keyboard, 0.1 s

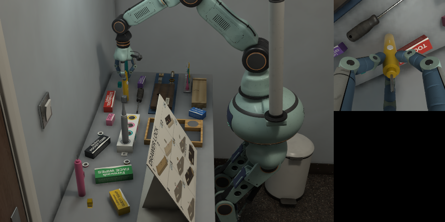R -191 953 1827, 1 100 -1, -91 0 -42, 17, tips 0 -14 146, 16 9 146, -14 9 145. Base. Camera 1099, 0 53 85, 100 0 0

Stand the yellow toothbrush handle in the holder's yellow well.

> d2 r12 s17 q3 z3
